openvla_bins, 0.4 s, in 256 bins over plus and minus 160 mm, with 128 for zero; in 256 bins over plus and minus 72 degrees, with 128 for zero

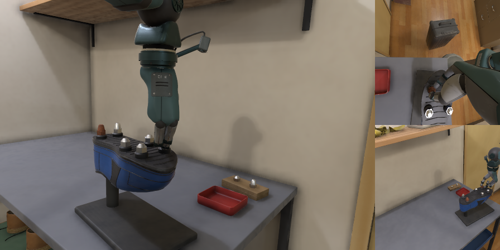R -44 26 507, -10 68 73, 8 73 -68, 5, tips 15 32 124, 15 61 126, 6 44 74. Base. Camera 328, 4 -98 -17

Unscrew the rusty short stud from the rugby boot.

132 128 130 130 67 117 0 129 133 127 129 123 126 128 128 127 128 128 128
